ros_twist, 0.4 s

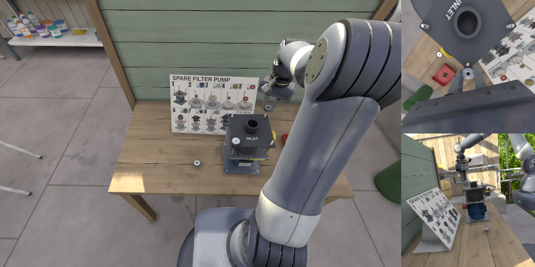R 519 -86 289, -1 0 -100, 45 89 0, 25. Base. Camera 14 156 799, 59 2 -81, 4 -100 0

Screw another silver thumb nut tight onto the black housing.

twist: {linear: {x: -0.001, y: 0.000, z: -0.026}, angular: {x: 0.00, y: -0.01, z: 0.01}}
gripper: {position: 0.000}
cmd_vel: {linear: {x: 0.000, y: 0.000}, angular: {z: 0.000}}
